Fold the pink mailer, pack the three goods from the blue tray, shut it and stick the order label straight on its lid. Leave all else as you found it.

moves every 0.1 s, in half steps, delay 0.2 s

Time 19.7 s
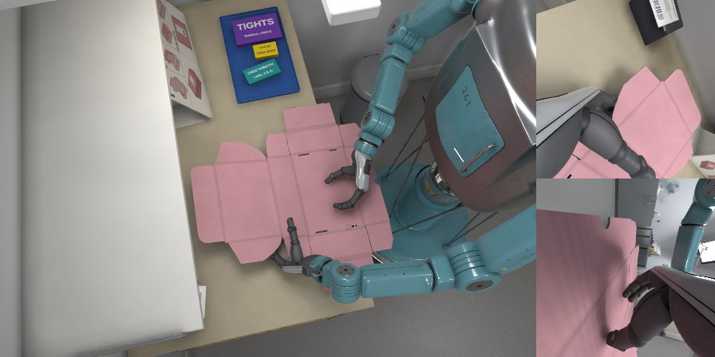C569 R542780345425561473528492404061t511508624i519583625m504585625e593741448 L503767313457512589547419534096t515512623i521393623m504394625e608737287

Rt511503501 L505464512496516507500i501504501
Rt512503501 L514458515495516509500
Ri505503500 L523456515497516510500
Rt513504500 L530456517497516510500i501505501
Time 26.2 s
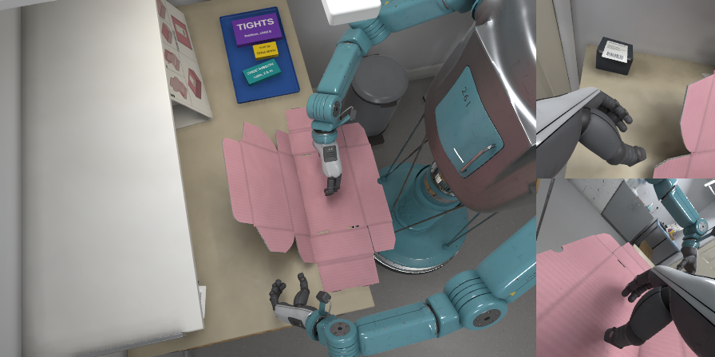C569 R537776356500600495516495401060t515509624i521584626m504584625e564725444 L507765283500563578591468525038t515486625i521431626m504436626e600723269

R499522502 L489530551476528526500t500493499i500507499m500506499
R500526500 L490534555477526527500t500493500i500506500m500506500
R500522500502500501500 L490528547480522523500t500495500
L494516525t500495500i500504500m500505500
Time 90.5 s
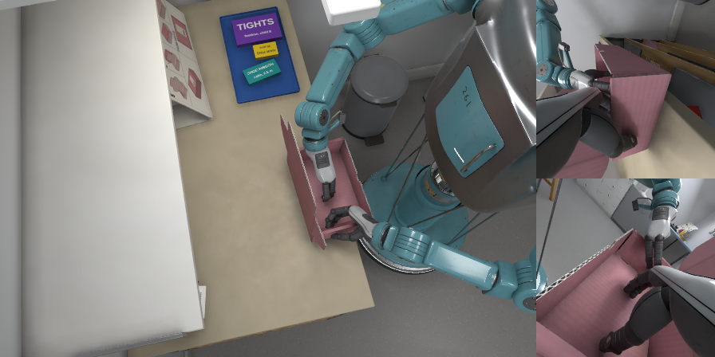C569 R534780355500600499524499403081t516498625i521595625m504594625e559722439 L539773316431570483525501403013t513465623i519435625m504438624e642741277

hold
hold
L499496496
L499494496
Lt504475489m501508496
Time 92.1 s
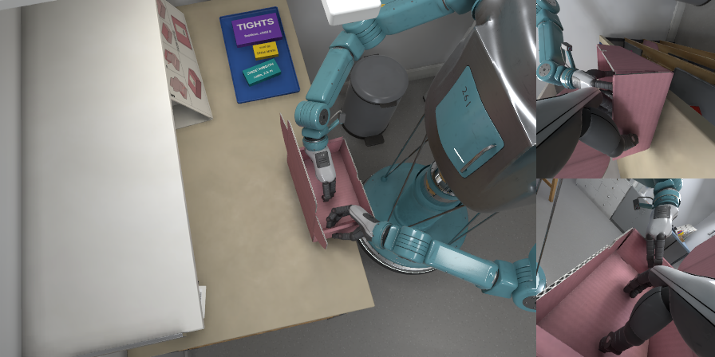C569 R534779354500600498524498403082t516498624i521595625m505595624e560722439 L539771316432571483525500403012t515465623i519436625m504439623e642741277

L497498495515498505500t502474489i501521492m500511495
L499498496515500505500
L499500496516500503500
Lt502475490i499517494
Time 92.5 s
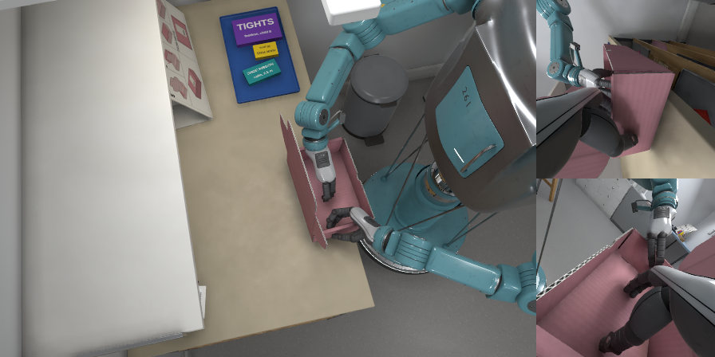C569 R534779354500600498524498403082t516498624i521595625m505595624e560722439 L539771316429570489525510404010t515464623i520439624m504440623e644740275

Lt501478491i499513495
Lt500484494i499509497m500508497
Lt500481492i499510496m500509496
Lt501478491i499512495
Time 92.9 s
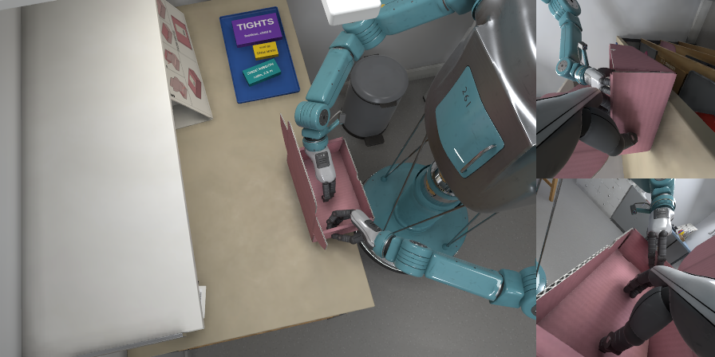C569 R534780354500600498524498403082t516498624i521595625m505595624e559722439 L539771316429570494525517405005t515462623i522443624m504441623e644739273

Lt501477490i499513494m501510495
Lt502475490i499515494m501512495
L499494502
Li498513495
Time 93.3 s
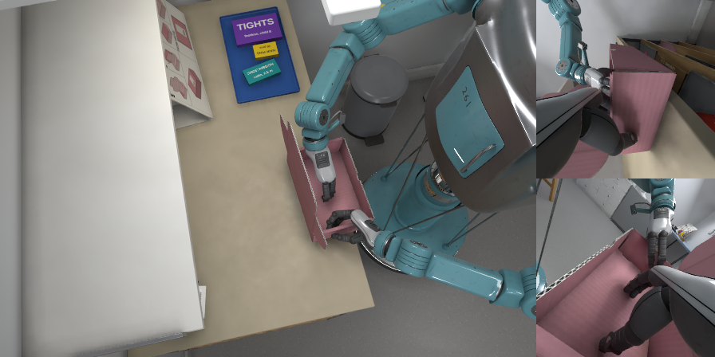C569 R534779354500600498524498403082t516498624i521595625m505595624e559722439 L539771316429570494525517405005t515462623i522443624m504441623e644739273

hold
L499498502
hold
hold
L499504504492500498500t501479491i500510496
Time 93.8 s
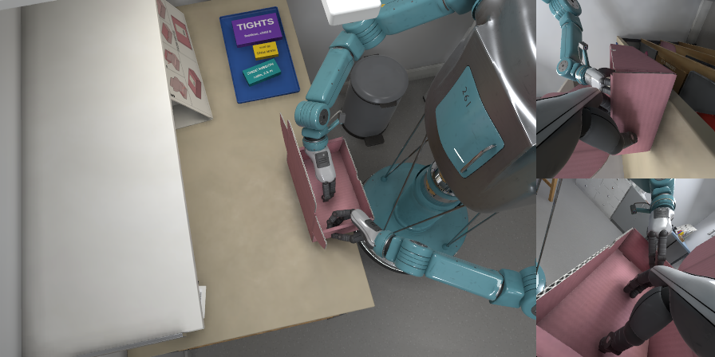C569 R534779354500600498524498403082t516498624i521595625m504594624e560722439 L539771316429570494525517405004t514462623i521444624m504442623e644739273

L499508504482500497500t500482493i500508497m500510495
L499512504476500495500t500484494i500506498m500509496
L499516504477500493500t500486495m501508496
L499524502t500487495i499505498m501507496
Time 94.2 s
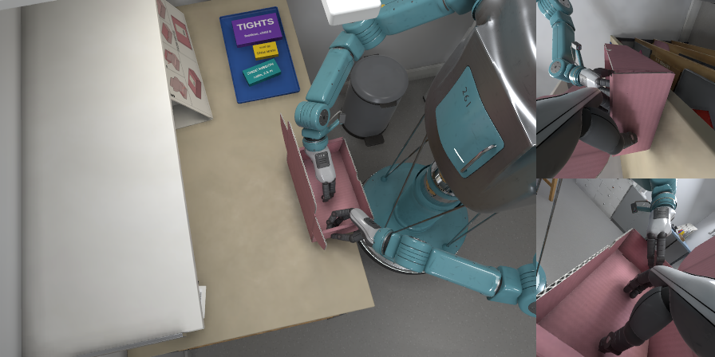C569 R534780354500600499523499403082t516498624i521595625m504595625e559722439 L539772316429570488525509404004t514463624i521444624m504443623e644740274

L499534502495500496500i499504498
L500540500t501488496m500505497
L500536500t504488496i500503499m500504498
L502528499
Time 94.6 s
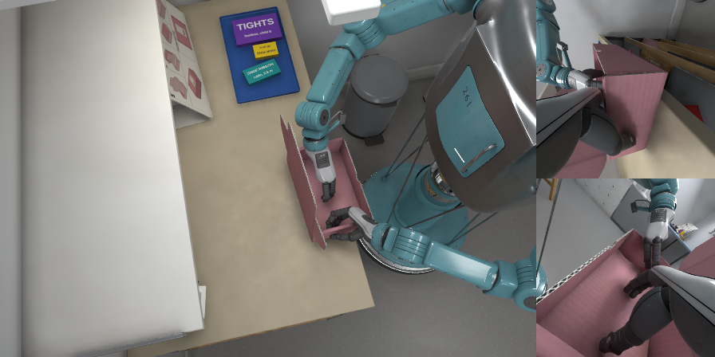C569 R534780354500600499523499403082t516498624i521595625m504595625e559722439 L538774316430569483525501403004t511464623i520444624m504444622e643741277

L502520501499500496500
hold
Lt506487496
hold
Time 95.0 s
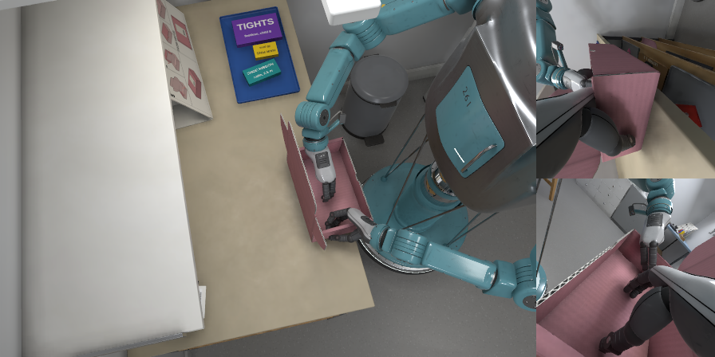C569 R534780354500600499523499403082t516498624i521595625m504595625e559722439 L538777316430570482525501403005t510464623i521444624m504444622e643741277

L502518499t507491498i500501500m500502500
L502524499t507493498i500499500m500501500
L502526501t506494499m500500501
L502526501t504495499i500499500
L502526499t503495499i500501500m500499501e506502508
L502526499i500501500m500498502
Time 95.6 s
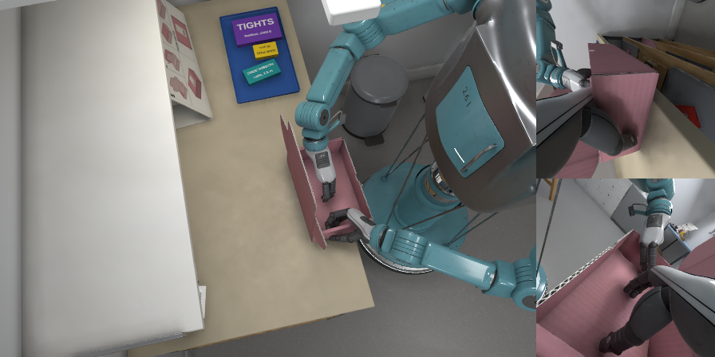C569 R534780355500600499523499403082t516498624i521595625m504595625e559722439 L538777316431570482526501403006t513465624i521443624m504444622e642741277

L502526499i500500501
Li500499500m500498501
Lt502495499
hold
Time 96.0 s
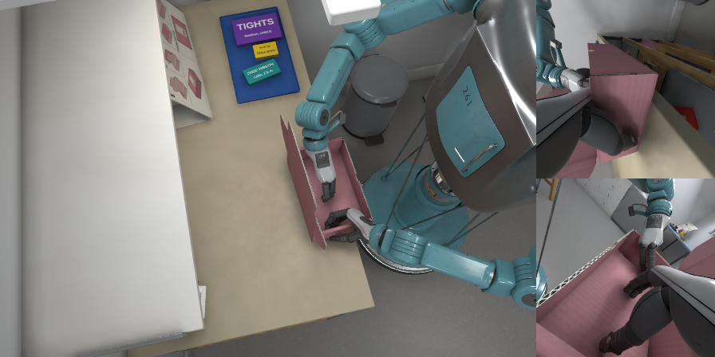C569 R534780355500600499523499403082t515498624i521595625m504595625e559722439 L539778316432571483526501403008t513465624i521443624m504442624e642741278

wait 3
L501514498
L501504498t502496499i500499500
L500494500t502497499m500499500
L500488500
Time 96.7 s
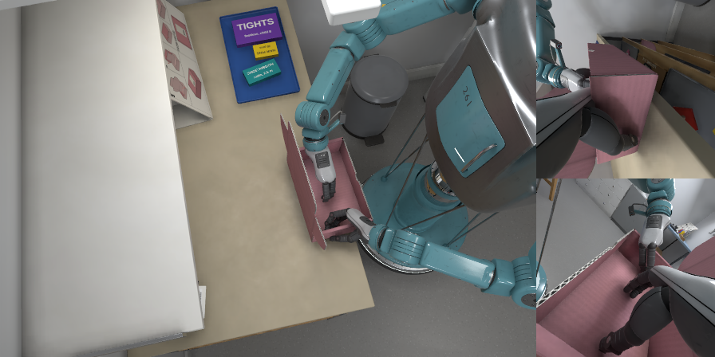C569 R534780355500600499523499403082t516498624i521595625m504595625e559722439 L539778316433572483526501403009t513465624i521442624m504441624e642741278

L500490500
Lt500498500i500499501
hold
hold
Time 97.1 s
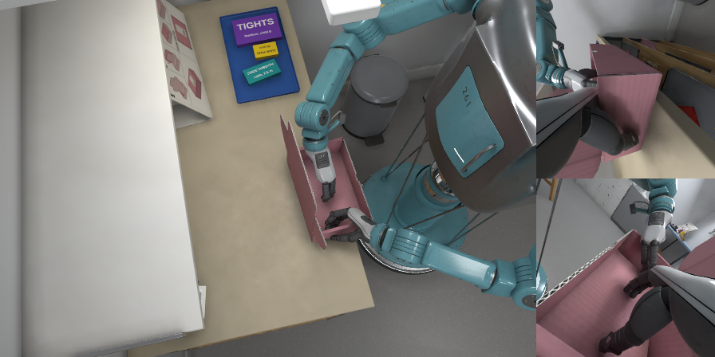C569 R534780354500600499523499403082t516498624i521595625m504595625e559722439 L539776316432571482525500403009t515465624i521441624m504440625e642741278

Li500501500
Lm500501500
hold
L498504499t500497499
L498506499
hold
Li500501500
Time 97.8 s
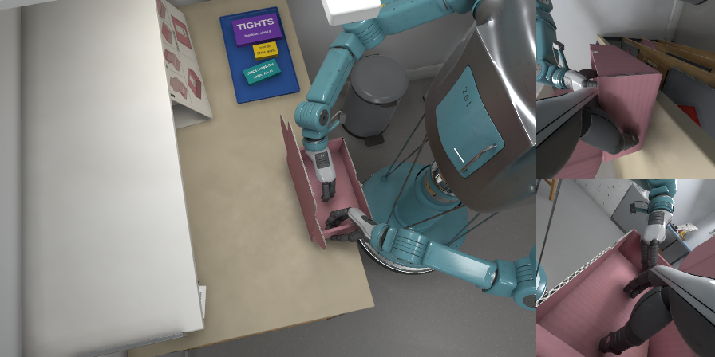C569 R534780354500600499523499403082t516498624i521595625m504595625e559722439 L539776316431571482525500403008t515464624i521441625m504441625e643741278

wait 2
R500512506t499499500i500501500m500502501 Lt501495499i500503499m500501500
R498508508t499495500i500505500m500506501 L496502501t501490497i500506498m500503499
R488506511t499491499i500506500m500509501 L484502506500502500500t502486496i500508497m500504499
R475508513498502499500t500490498i500508499m500510500 L470500510t502483494i499510496m500505498
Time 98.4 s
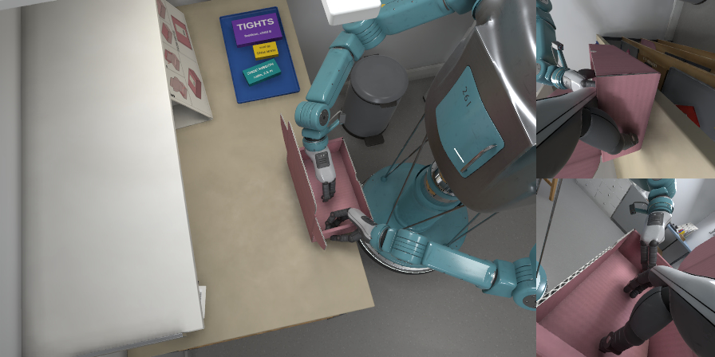C569 R534780355500600499524499403084t516498625i521597625m504596625e559722439 L539776316432571482525500403007t515463624i521442625m504441624e643741278

R464508514500504500500t500493498i500506499m500510500 L458500515500504500500t503481492i499511495m500505498
R458506517500506500500t500495498m500508499 L451500517500504500500t503478491i499513495m501506498
R455506518m500506500 L447500516500506500500t503480492i500511496
R455504518502504501500 L449500516
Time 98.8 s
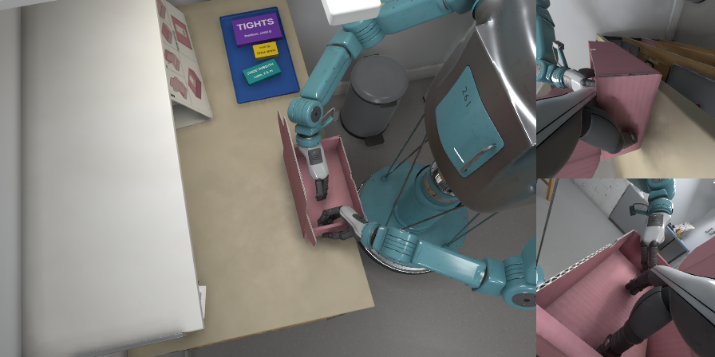C569 R528780357500600497522497402096t516488623i521605624m504605625e559721439 L532776318431571483523500403004t515462624i521443624m504442624e637742279

R460504515502504501500m500502500 L454500513500504500500
R467504513502504501500 L464502510500504500500t502485494i499509496m500504498e464500514
R481504509m500499500 L479502506t501495498i499503499m500501499
Rt499501500 Lt500501500i500499500m500499500
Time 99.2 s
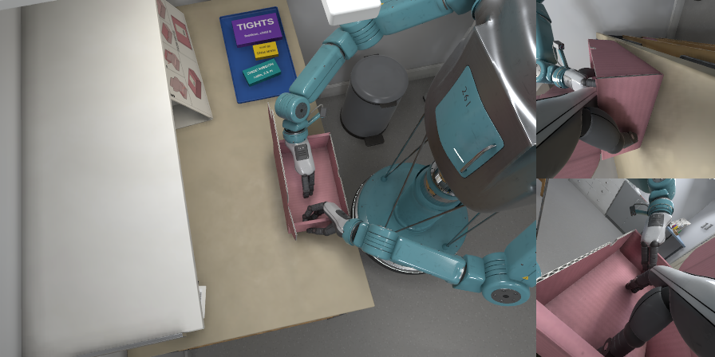C569 R520780360501600497519497402096t516486622i521605624m504610625e557719437 L522776321431570486520500402004t515462624i522443625m505442625e626741281

Rm499497500 Lt500501500i500498500m500498500
Rt499502500 Lt500501500i500498500m500498500
Rt500504501m500496501 Lt500502500i500498500m500497500
Rm500496501 Lt500507500i500494500m500495500
Rt501505501m500495501 Lt500512500i500486500m500489500
